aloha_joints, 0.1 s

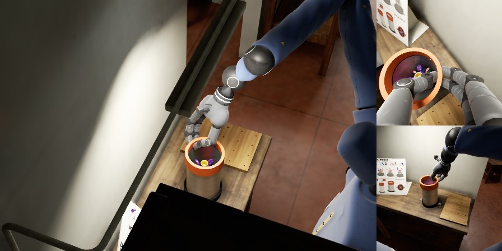R joints 140 38 -110 127 -48 22 -140, 617 5 186, 24 44 -87, 87 -49 0, 1, tips 0 -12 176, 15 11 177, -15 12 178. Torso joints 457. Camera 110 1013 1655, 30 -56 -78, -87 -49 2
[2.448, 0.666, -1.924, 2.212, -0.835, 0.377, -2.441, 0.01, 0.000, -0.012, 0.176, 0.015, 0.011, 0.177, -0.015, 0.012, 0.178, 0.457]

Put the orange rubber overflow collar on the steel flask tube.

[2.442, 0.667, -1.925, 2.216, -0.833, 0.369, -2.441, 0.00, 0.000, 0.014, 0.161, 0.015, -0.008, 0.168, -0.015, -0.009, 0.168, 0.458]
